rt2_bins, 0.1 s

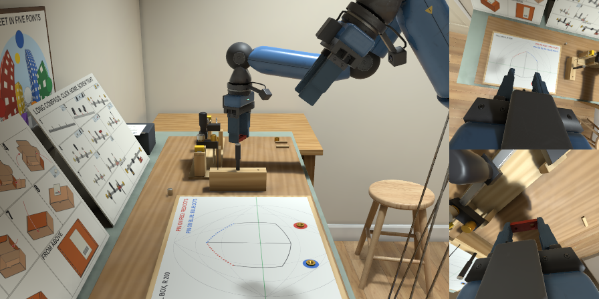R 567 -242 92, 1 0 -100, -47 -88 0, 54. L 457 257 320, 59 0 -81, 0 -100 0, 40. Base. Camera 574 1010 475, 3 -95 -32, -100 -3 -1

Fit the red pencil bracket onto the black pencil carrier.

0 137 113 140 128 128 144 136 128 128 128 128 128 128 147 128 128 128
